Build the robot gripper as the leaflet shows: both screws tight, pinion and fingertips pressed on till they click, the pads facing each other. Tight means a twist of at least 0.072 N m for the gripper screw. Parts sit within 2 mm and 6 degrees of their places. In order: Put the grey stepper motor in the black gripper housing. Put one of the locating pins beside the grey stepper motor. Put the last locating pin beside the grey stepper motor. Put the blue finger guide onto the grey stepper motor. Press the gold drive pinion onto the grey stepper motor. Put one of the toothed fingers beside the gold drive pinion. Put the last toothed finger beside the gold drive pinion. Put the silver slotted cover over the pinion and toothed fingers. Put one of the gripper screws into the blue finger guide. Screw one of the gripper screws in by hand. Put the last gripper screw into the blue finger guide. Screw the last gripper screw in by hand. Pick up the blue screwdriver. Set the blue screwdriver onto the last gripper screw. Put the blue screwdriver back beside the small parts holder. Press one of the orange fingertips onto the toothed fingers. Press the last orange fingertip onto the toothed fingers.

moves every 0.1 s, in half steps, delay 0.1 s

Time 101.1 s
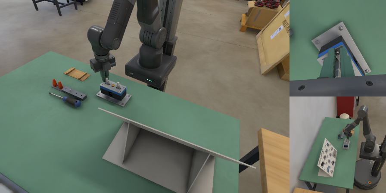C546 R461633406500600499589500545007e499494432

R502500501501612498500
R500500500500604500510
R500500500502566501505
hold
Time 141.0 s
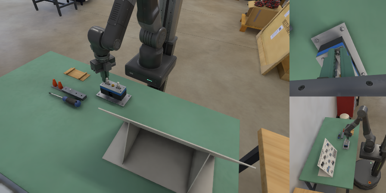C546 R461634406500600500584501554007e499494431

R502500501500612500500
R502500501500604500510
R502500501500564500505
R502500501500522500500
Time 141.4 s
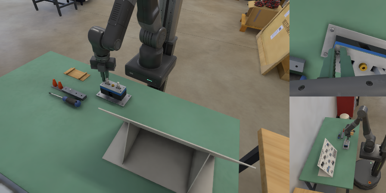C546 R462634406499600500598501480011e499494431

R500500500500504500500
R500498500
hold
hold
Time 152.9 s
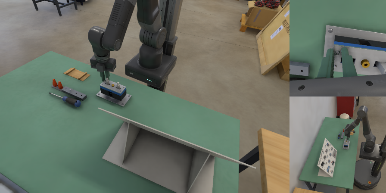C546 R461634406499600500600501499012e499494431

R503500500500388500500
R502500501500388500500
R500500500500396500487
R500500500500434500500
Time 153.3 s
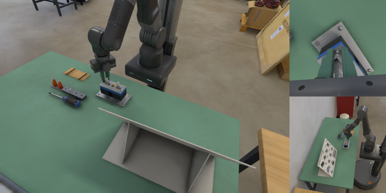C546 R462634406500600500568500573012e499494431

hold
hold
R500500500499500502500
hold
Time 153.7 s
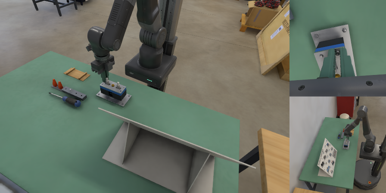C546 R462634406500600500553500585007e499494431

R500500500500508500500
R502500501500544500500
R502500501500580500500
R502500501500596500500
R502500501500594500500
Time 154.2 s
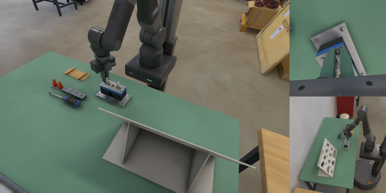C546 R462634406500600500582500557007e499494431

R502500501500586500500
R502500501500578500500
R502500501500564500500
R502500501500552500500
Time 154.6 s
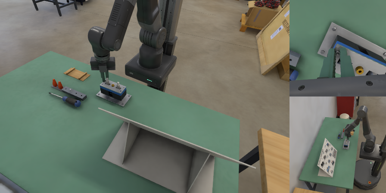C546 R462634406499600500600501500007e499494431

R502500501500536500500
R502500501500522500510
R502500501498510499505
hold
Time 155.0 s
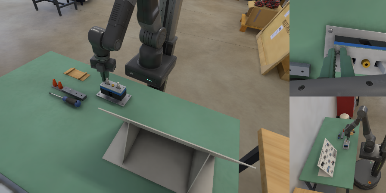C546 R462634406499600500597501476007e499494431

hold
hold
hold
hold
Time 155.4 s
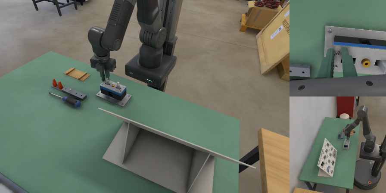C546 R462634406500600499597500476012e499494431

hold
R500490500
R502476501
R502454501
R497438500500496500507
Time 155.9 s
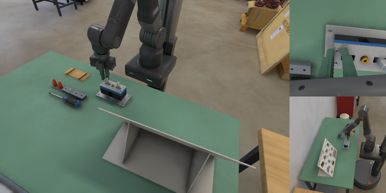C546 R462629406500600499597500476013e502492436

R477446498502476501500
R455466494502454501500
R442486492501442498500
R438494489500438500500
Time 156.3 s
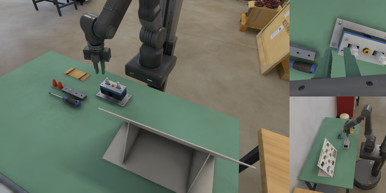C546 R453620405500600500600500505020e502491440

R440500491500438500500
R442504492500438500500
R440508491502438501500
R440510491500438503500
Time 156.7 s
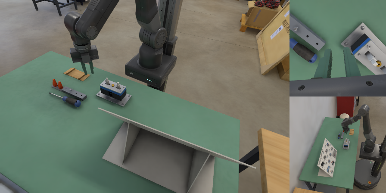C546 R440621403500600500587500549020e493494435

R442514492499438502500
R442516492499438502500
R442524492500438500500
R443532490500440500500
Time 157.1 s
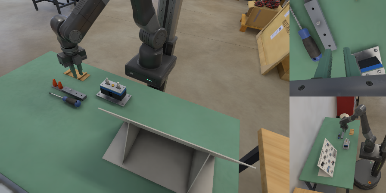C546 R427625401500600500555500583020e483499430

R447540491499444502500
R453546493499450502500
R468550496499464502500
R481548499500478503500
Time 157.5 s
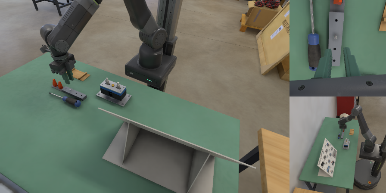C546 R416635399501600500522500597020e472507424

R493536500500490503500
R498522499500496500500
R502508501
hold
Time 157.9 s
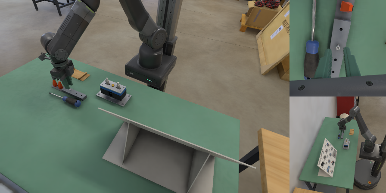C546 R415641399500600500517500599020e469510422

hold
hold
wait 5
R503502502
R503506502
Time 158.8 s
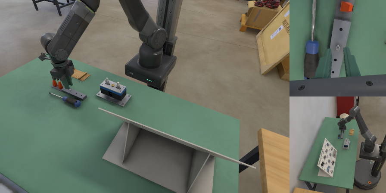C546 R415641399500600500517500598020e469510421

R502514501
R502520501
R503518500
R504514501499500502500
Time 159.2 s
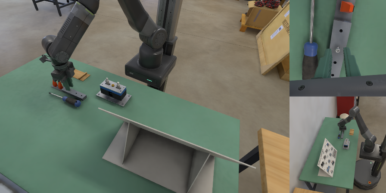C546 R415645399500600500517500598020e467512420

R503510502
R502506501
hold
hold
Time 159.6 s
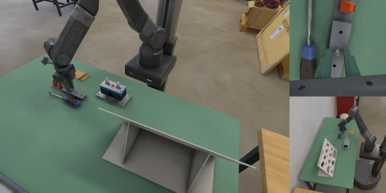C546 R415647399500600500517500598020e466513419

R502498501500500500480
hold
hold
hold
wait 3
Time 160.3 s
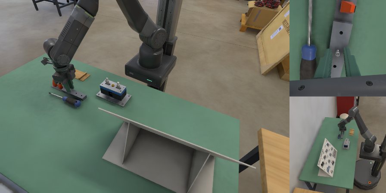C546 R415647399500600500517500598008e466513419

hold
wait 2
R502488501
R504476501
R508458499
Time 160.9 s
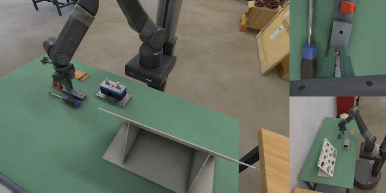C546 R415645399500600500517500598007e467512420

R518442496
R541432488
R565434479
R586446471500498500500
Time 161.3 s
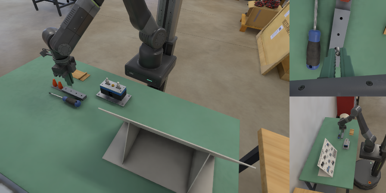C546 R423632396500600500517501598007e478504425

R597458469
R601468470
R605476473501498498500
R606484474
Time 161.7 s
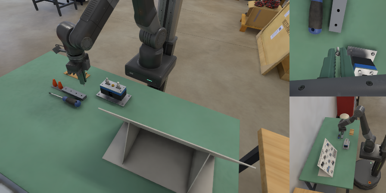C546 R445624389499600500516500599007e494497427

R607488477498498499500
R607494479498498499500
R606498484
R598504492
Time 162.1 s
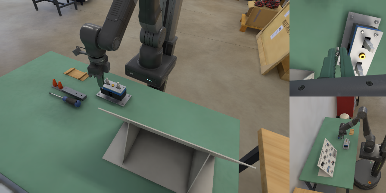C546 R467623385499600500515500599007e506493430

R583508502
R563512512498498499500
R545514520
R525510521
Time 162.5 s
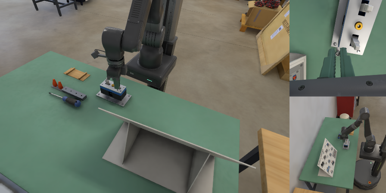C546 R482625387499600499514501599007e512492432

R513506517
R505504511
hold
hold
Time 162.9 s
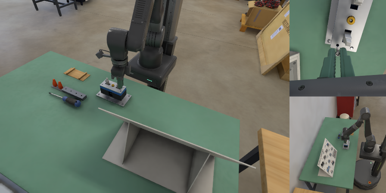C546 R483626389500600499514501599007e513491433

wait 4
R497500500
hold
hold
hold
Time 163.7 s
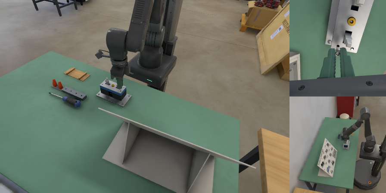C546 R483627389500600499514501599007e512492432

R500502503501500498500
R500504503501500496500
R500506500501500496500
R500506500
R502506501
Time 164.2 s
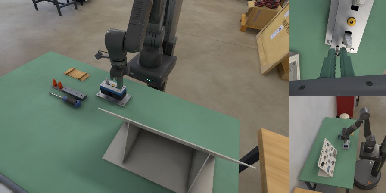C546 R483628389502600500514500599007e511492431

R500506503
R500506503
R500504500
R500504500
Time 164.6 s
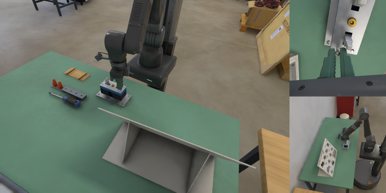C546 R483629389502600500514500599007e511493429

R500504500
R502506501
R502508501
R500508503
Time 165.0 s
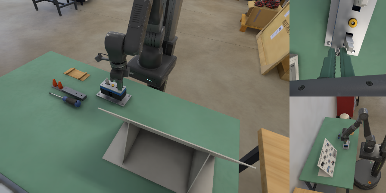C546 R483630388502600500514500599007e511493428

R499510502
R500510500
R500510500
R502508501
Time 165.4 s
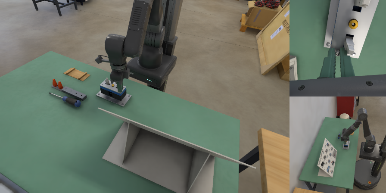C546 R483633388502600500514500599007e510494426

hold
hold
R502500501500546500500
R502500501502594501500
